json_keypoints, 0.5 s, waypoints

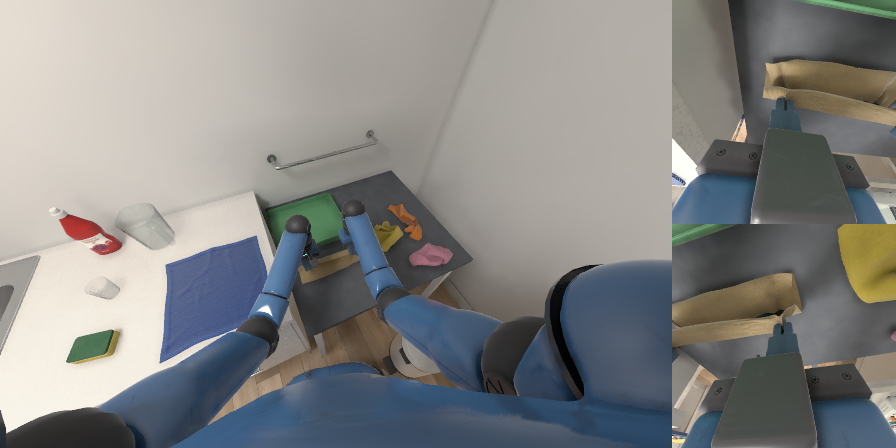R 552 -159 861, -10 -2 -99, 19 -98 0, 2. L 516 25 860, -11 -2 -99, 19 -98 0, 2. Base. Head -10 52. Camera 105 -13 1635, 60 -11 -79, -17 -98 0
{"right": {"points": [564.0, -156.5, 980.4, 549.9, -148.2, 861.0, 554.0, -169.8, 861.0]}, "left": {"points": [529.0, 27.2, 978.9, 518.5, 14.3, 859.5, 514.3, 35.7, 859.6]}, "base": [0.0, 0.0, 0.000], "head": [-0.176, 0.909]}

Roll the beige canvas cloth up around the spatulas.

{"right": {"points": [565.6, -155.4, 979.6, 550.9, -146.8, 860.2, 555.3, -170.0, 860.3]}, "left": {"points": [531.0, 28.3, 979.6, 520.3, 14.8, 860.2, 515.8, 37.6, 860.3]}}
